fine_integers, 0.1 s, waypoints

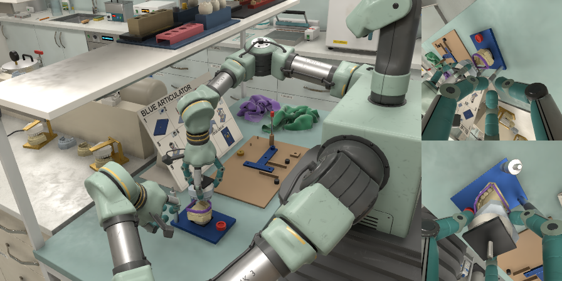R 453 46 129, 0 -1 -100, 43 -90 1, 55, tips 0 -36 146, 30 18 146, -31 18 146. L 425 234 185, 10 -66 -74, -11 74 -67, 12, tips 0 14 147, 12 -7 146, -12 -7 147. Base. Camera -81 758 763, 50 -72 -48, -84 -54 -6
45288,4643,12884,30568,6914,12,5543,0,-3627,14608,3000,1754,14580,-3141,1782,14597,42493,23368,18526,-2167,28756,-10992,1166,0,1427,14666,1209,-675,14648,-1169,-651,14656,0,0,0

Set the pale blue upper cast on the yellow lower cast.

45737,5756,11243,30410,7862,48,4027,0,-2923,14412,2301,1337,14376,-2313,1182,14395,42499,23353,18529,-2165,28756,-10995,1192,0,1506,14662,1211,-662,14693,-1212,-650,14688,37,74,1
